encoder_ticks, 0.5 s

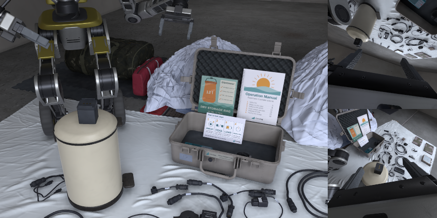R joints 33 33 -23 111 -95 79 -60, 439 -70 631, 13 82 -56, 94 8 34, 110. L joints -43 13 74 127 96 -93 127, 183 422 556, 65 -37 -66, 41 91 -10, 110. Torso joints 50. Camera 1439 43 902, -85 22 -47, 26 97 -1
2427,2423,1782,3308,969,2948,1363,110,1557,2193,2889,3491,3137,991,3494,110,50

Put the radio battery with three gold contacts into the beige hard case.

2431,2423,1783,3309,970,2950,1368,110,1556,2197,2894,3494,3142,989,3500,110,28
